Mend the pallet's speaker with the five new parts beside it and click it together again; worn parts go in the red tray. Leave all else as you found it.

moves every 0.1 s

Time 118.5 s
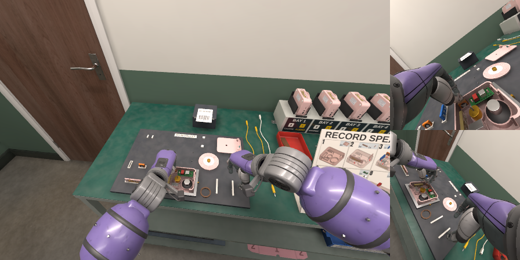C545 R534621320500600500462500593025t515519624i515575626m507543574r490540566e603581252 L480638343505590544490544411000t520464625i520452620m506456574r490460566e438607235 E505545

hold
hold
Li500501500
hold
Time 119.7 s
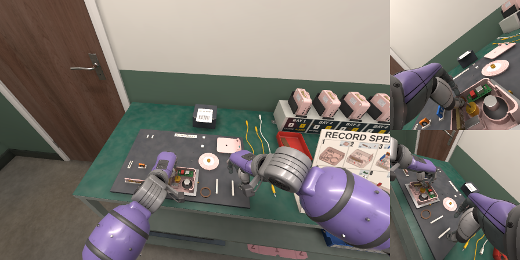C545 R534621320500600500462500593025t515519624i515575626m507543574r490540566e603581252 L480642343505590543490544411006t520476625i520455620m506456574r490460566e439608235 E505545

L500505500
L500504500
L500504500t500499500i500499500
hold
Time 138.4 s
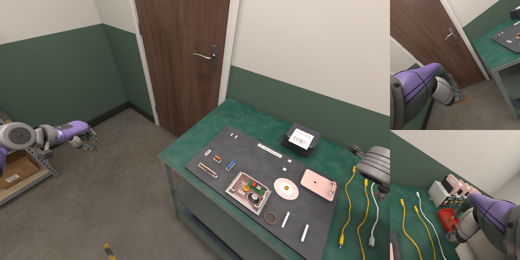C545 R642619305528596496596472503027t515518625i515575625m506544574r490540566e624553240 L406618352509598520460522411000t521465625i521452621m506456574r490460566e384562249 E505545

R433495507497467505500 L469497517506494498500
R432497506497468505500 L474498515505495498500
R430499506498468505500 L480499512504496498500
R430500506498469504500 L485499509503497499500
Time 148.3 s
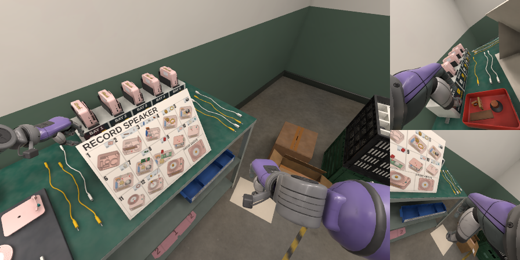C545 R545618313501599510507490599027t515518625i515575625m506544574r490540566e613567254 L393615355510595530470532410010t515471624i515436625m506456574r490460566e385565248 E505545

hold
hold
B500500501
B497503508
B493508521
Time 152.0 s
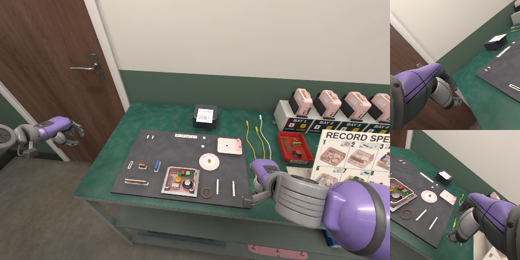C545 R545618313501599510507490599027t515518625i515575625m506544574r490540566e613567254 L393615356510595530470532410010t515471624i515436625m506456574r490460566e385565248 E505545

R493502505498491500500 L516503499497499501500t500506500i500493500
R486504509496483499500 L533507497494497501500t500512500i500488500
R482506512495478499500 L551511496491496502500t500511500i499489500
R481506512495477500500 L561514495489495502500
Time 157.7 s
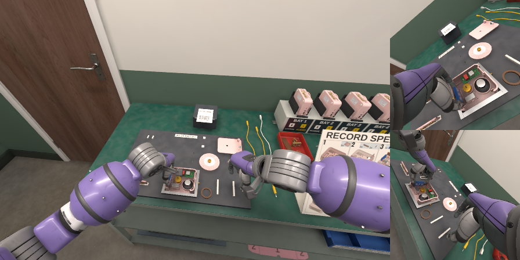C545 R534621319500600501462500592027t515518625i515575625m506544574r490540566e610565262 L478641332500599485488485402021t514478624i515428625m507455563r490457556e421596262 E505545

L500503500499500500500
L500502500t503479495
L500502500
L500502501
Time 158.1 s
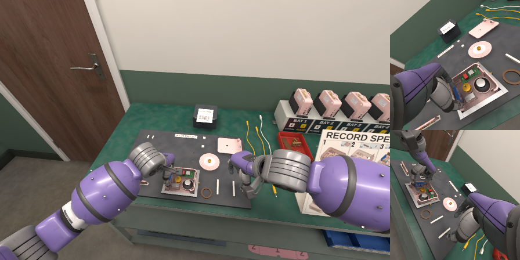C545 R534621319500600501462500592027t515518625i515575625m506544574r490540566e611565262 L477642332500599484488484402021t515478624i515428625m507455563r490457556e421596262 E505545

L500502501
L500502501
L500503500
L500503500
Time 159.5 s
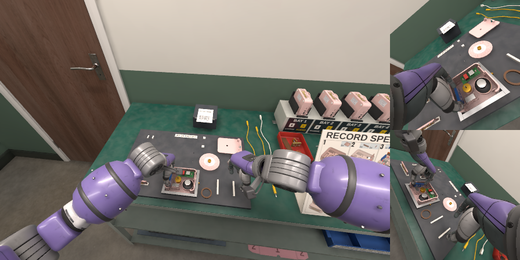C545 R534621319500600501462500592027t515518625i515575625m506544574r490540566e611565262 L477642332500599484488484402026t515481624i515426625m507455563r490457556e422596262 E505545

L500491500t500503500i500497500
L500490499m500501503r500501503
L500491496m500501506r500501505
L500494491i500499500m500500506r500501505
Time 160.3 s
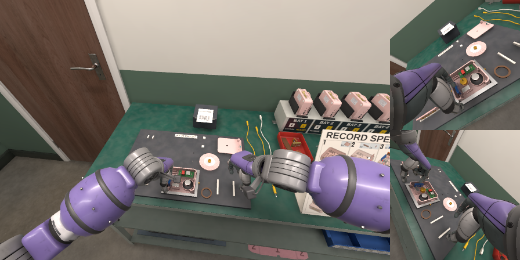C545 R534621319500600501462499592027t515518625i515575625m506544574r490540566e611565262 L477639324500599485488485402029t515484624i515423625m507457573r490460565e418596258 E505545

L499506496
L500505499
L500503500
L500503500
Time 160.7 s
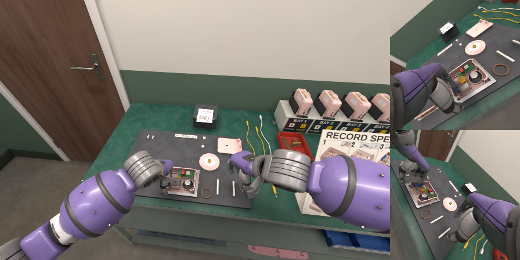C545 R534621319500600501462499592027t515518625i515575625m506544574r490540566e611565262 L477640324500599485488485402029t515484624i515424625m507457574r490460566e418596257 E505545

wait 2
Li500498501
Li500497501
hold
Li500496500
L500501499t500494500i500506500
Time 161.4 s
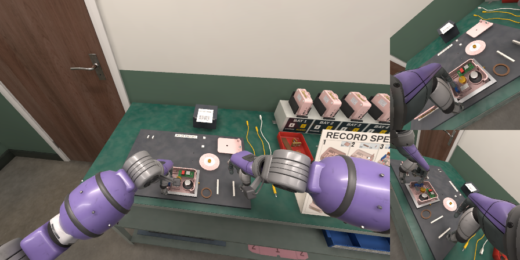C545 R534621319500600501462500592027t515518625i515575625m506544574r490540566e610565262 L477640324500599485488485402028t515484624i515425626m507457574r490460566e418596257 E505545

L500498499t500489500i500512500
L498490501t500488500e495495505
L494478506501500500500t500490500i500506500
L483477515503500500500t500496500i500504500
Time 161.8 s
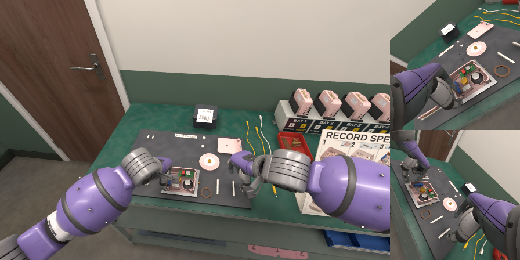C545 R534621319500600501462499592027t515518625i515575625m506544574r490540566e610564262 L476638324500599485488485402012t515473624i515435626m507457574r490460566e416595258 E505545

R500500500 L468487527505500500500i500502500
L456496537507499500500t500495498i501508498
L450499542508499500500t500498500i500501500
L454503538507500500500
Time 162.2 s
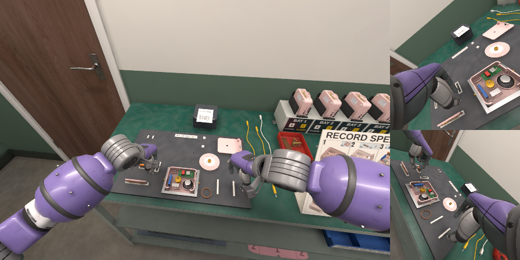C545 R534621319500600501462500592027t515518625i515575625m506544574r490540566e611565262 L463633336500600492489492401004t515468624i516441625m507457574r490460566e409589259 E505545

L460508534506500500500
L474516522505500500500i500499500
L487523511
L497522502
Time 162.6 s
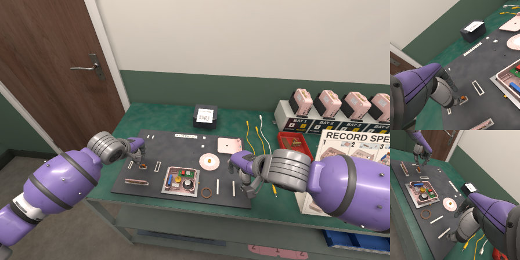C545 R534621319500600501462500592027t515518625i515575625m506544574r490540566e611564262 L448638348500600500488500401006t515468625i515439625m507457574r490460566e406587259 E505545

hold
hold
L500500500
hold
L500503500
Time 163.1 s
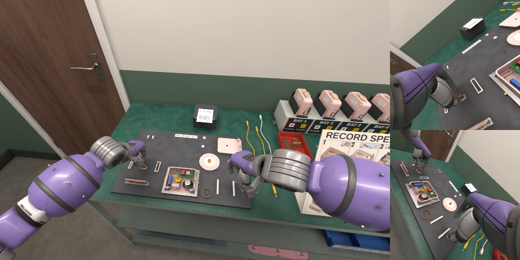C545 R534621319500600501462499592027t515518625i515575625m506544574r490540566e611564262 L448641348500600500488500401006t515468625i516439625m507457574r490460566e407588259 E505545

L501506500500499499500
L500509500
L500509501
L500507500
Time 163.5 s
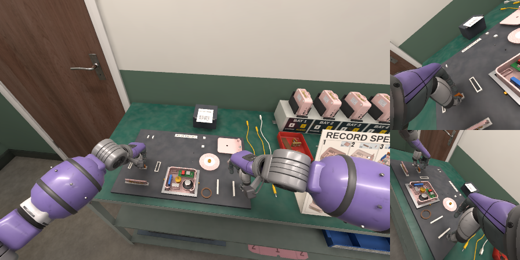C545 R534621319500600501462500592027t515518625i515575625m506544574r490540566e610565262 L448644348500600500489500401006t515468625i516439625m507457574r490460566e408589259 E505545

hold
hold
hold
Lt500494500i500505500
hold
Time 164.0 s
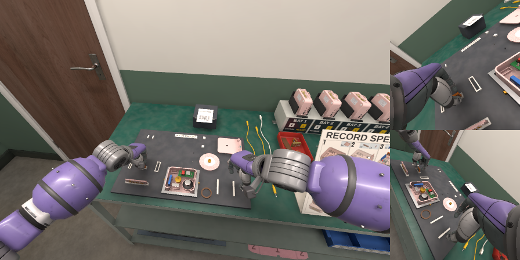C545 R534621319500600501462500592027t515518625i515575625m506544574r490540566e611565262 L449645348500600500489500401004t515467625i515439626m507457574r490460566e409589258 E505545

Lt500494500i501506500
Lt500495500i501506500
hold
Lt501495498i501506498
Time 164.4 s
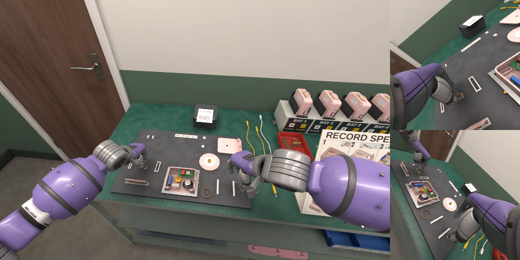C545 R534621319500600501462499592027t515518625i515575625m506544574r490540566e610564262 L449645348500600500489500401000t515462625i516444626m507457574r490460566e409589258 E505545

Lt501489495i502510495m500500497r500500497
Lt501485494i502514494
L500499500m500500497r500500497
L500497500t502486495m500500497r500500497
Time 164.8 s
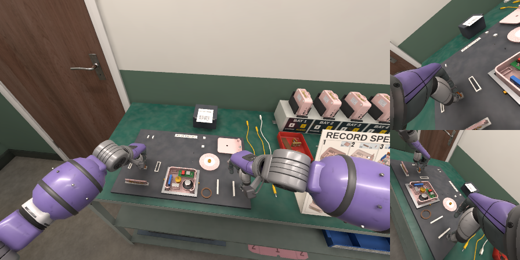C545 R534621319500600501462500592027t515518625i515575625m506544574r490540566e611565262 L449645348500600500489500401000t515461624i516445625m507457571r490459563e409589258 E505545

L500494501m500500497
L500492501m500500497r500500497
L501485500
L502475499m500500497r500499497
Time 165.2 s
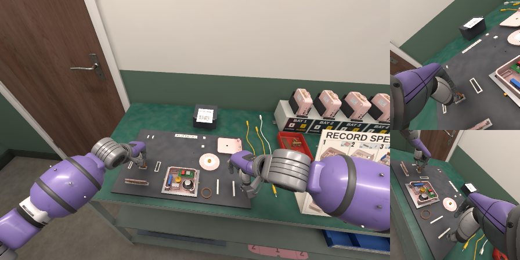C545 R534621319500600501462500592027t515518625i515575625m506544574r490540566e611565262 L449642348500600500489500401000t515461624i516445626m507456567r490459559e408588259 E505545

L514473495504500500500
L534483488512500499500m500500497r500499498
L552494481519500497500
L559498479522500497500e529531468
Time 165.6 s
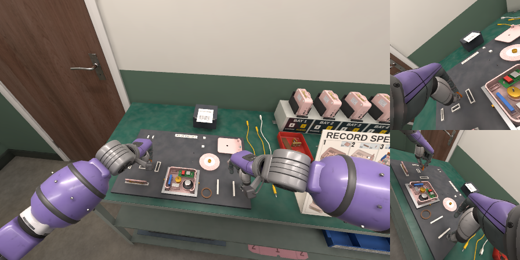C545 R534621319500600500462500592027t515518625i515575625m506544574r490540566e611565262 L461634345502599515489515402000t515461624i516445626m507456564r490458556e411593254 E505545

L557502480521500497500m500499499r500499499e535530468
L550506484518500498500e537526469
L536512488513500498500e532519474
L517520495507500499500e520510485
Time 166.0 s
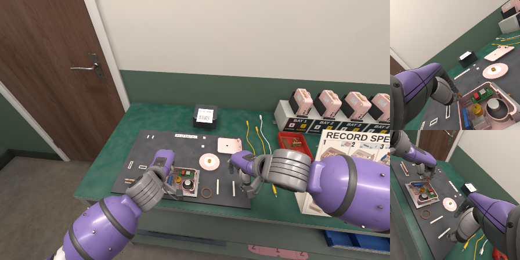C545 R534621319500600501462499592027t515518625i515575625m506544574r490540566e610564262 L481635339505592539490539409000t515461624i516445626m507455563r490457556e424603242 E505545

L504520499
L500512501
hold
hold
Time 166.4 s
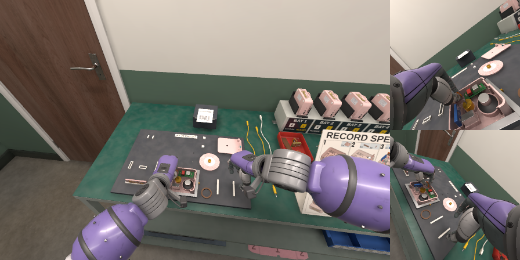C545 R534621319500600501462500592027t515518625i515575625m506544574r490540566e611564262 L482641339505591541491541409000t515461624i516445626m507455563r490457556e427604240 E505545

hold
L500501500502498499500
L500503499506496497500
L500505498507495497500
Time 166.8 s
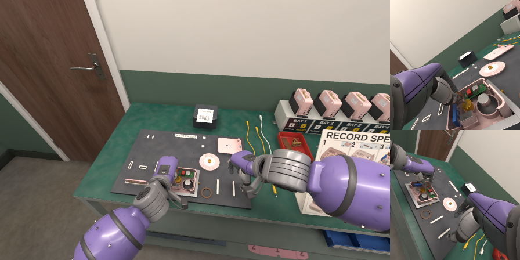C545 R534621319500600501462500592027t515518625i515575625m506544574r490540566e611564262 L482641339506589546495546411000t515461624i516445626m507455563r490457556e429605238 E505545

L499504498
L499503499
hold
L500503500
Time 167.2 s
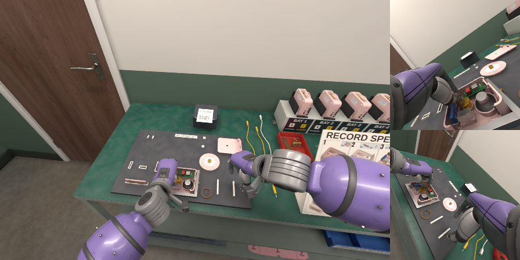C545 R534621319500600501462500592027t515518625i515575625m506544574r490540566e611564262 L482643338506588547497548412000t515461624i516445626m507455563r490457556e432606235 E505545

L500502500
L500502500
hold
hold
hold
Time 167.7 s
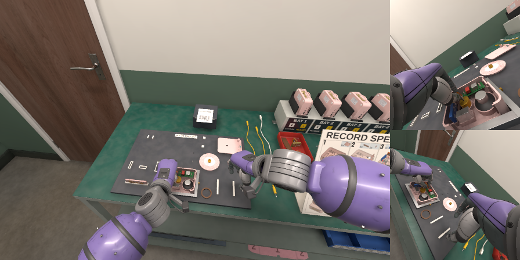C545 R534621319500600501462500592027t515518625i515575625m506544574r490540566e611564262 L482643338506588547497548412000t515461624i516445626m507455563r490457556e432606234 E505545

Lt500504500i501500500
Lt501503499i501500500
Li500501500
Lt501503499i499500500
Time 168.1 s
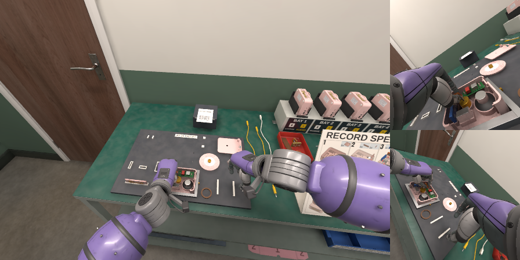C545 R534621319500600501462500592027t515518625i515575625m506544574r490540566e611564262 L482643338506588547497548412000t515464624i517445626m507455563r490457556e432606235 E505545

Lt500506500
Lt500507501
Lt500507502
Lt501503501
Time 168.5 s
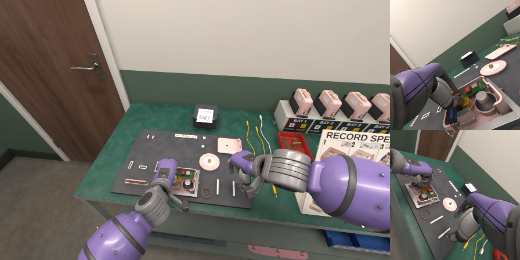C545 R534621319500600501462500592027t515518625i515575625m506544574r490540566e611564262 L482643339506588548497548412003t515468624i516445626m507455563r490457556e432606235 E505545

Lt502500501
Lt503498500
Lt503496500
hold
hold
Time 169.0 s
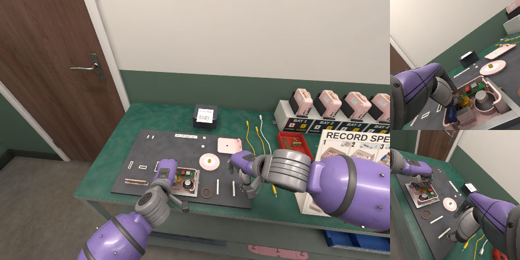C545 R534621319500600501462500592027t515518625i515575625m506544574r490540566e611565262 L482643338506588547496548412000t517464624i516445626m507455563r490457556e432606235 E505545

L500499499502500500500t501501501i500501500
L500497499504500500500t500504501
L500497499507500499500t499508501
L500498498510500498500t498510501
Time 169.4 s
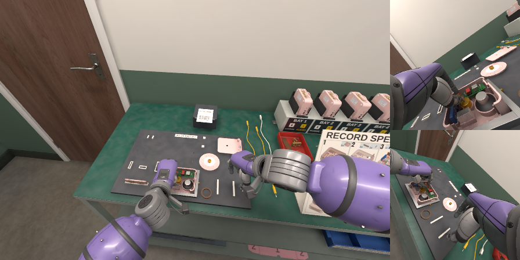C545 R534621319500600501462500592027t515518625i515575625m506544574r490540566e611564262 L482642338506585552497552415002t517467624i516445626m507455563r490457556e433606232 E505545

L500501499509500499500t498504500
L501501501
L501501504t500500501
L501500506t502499501
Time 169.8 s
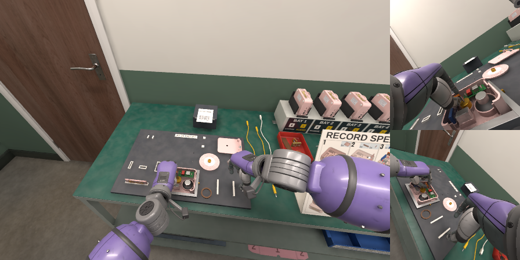C545 R534621319500600501462500592027t515518625i515575625m506544574r490540566e611564262 L482642339507581559497559419005t514470625i516446626m507455563r490457556e436607229 E505545

L501500505t502496500
Lt501497499
Lt499499499
hold
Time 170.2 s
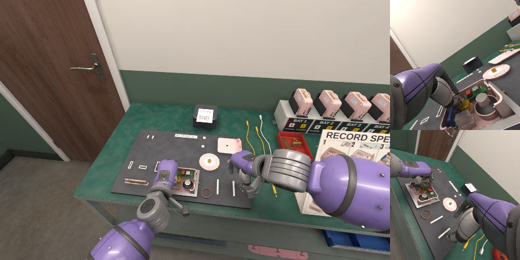C545 R534621319500600501462500592027t515518625i515575625m506544574r490540566e611564262 L482642340507581559497559419002t516467624i516446626m507455563r490457556e437607230 E505545

hold
hold
L499499499
L499497497
L499492497
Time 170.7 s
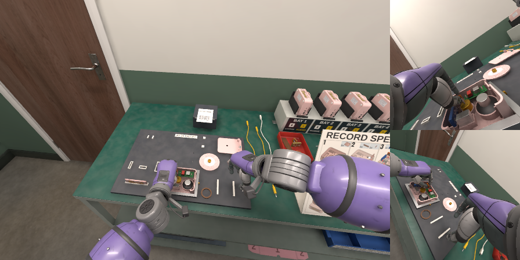C545 R534621319500600501462500592027t515518625i515575625m506544574r490540566e611564262 L482641339507581559497559419002t515468624i516446626m507455563r490457556e436607229 E505545

L499486498e489497503
L495476499497500500500
L487470498493500501500
L468478494483501502500t500501500
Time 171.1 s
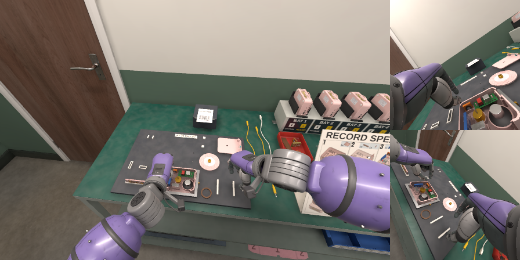C545 R534621319500600501462499592027t515518625i515575625m506544574r490540566e610564262 L478632338506585553497553415002t515468624i516446626m507455563r490457556e429605232 E505545

L452491490474503504500
L444498489469504505500e433459533
L444500490469503505500e442455531
L452499491474502504500
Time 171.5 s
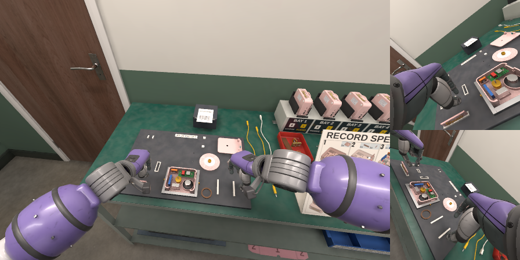C545 R534621319500600501462499592027t515518625i515575625m506544574r490540566e611565262 L456631332502599515490515402003t514469624i516446626m507455563r490457556e404591243 E505545

L462498493480502503500
L479500496488501502500
hold
L499500500
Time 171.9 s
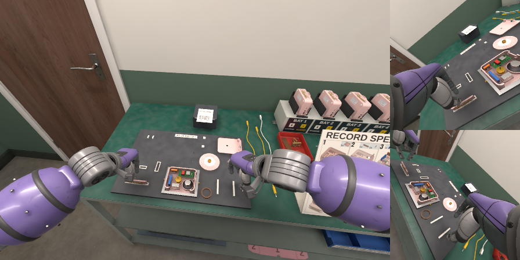C545 R534621319500600501462500592027t515518625i515575625m506544574r490540566e610565262 L449631330500600501489501401003t514469624i516446626m507455563r490457556e397582248 E505545

hold
R500500500
Lt500504501i500493501m500501503
Lt500515503i499479503m499502521r500501501
Lt500528502i501466502m497482550r500502505
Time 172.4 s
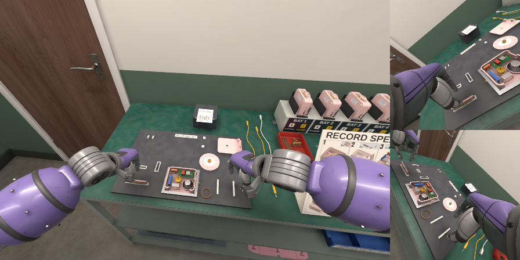C545 R534621319500600501462499592027t515518625i515575625m506544574r490540566e611565262 L449631330500600501489501401019t514479626i516431628m506459578r490458556e397582248 E505545

Lt501532499i507460498m497450555r500502508
Lt501528496i505472496m500439535r500501508
Li506484496r500500506
Lm502481500r500500503
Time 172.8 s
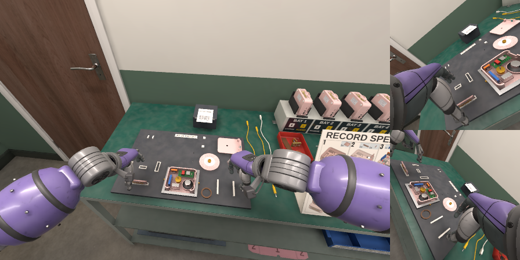C545 R534621319500600501462500592027t515518625i515575625m506544574r490540566e611565262 L449631330500600501489501401096t515509624i522397625m505400625r490460565e397582248 E505545

hold
Lm501497500
Lt500501500
hold
hold
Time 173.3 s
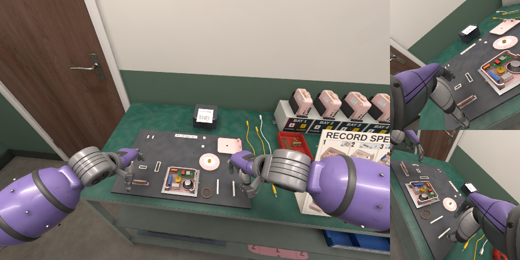C545 R534621319500600501462500592027t515518625i515575625m506544574r490540566e610565262 L449631330500600501489501401096t515513623i524394624m506394625r490460566e397582248 E505545

hold
L500501500t500498500i500504501m500502500
L500503500t500493501i500511501m500507500
L500504500t500488501i500515501m500512500
L500504500t500485501i500513500m500512500
